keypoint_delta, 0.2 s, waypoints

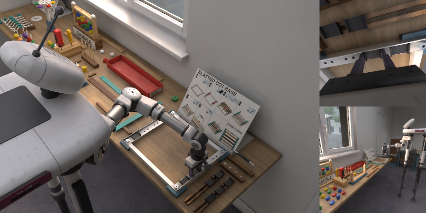R 176 1274 912, 1 100 0, -75 1 -66, 46. Base. Camera 1310, 0 68 73, 100 0 0

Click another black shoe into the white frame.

R500499500493501493508501507
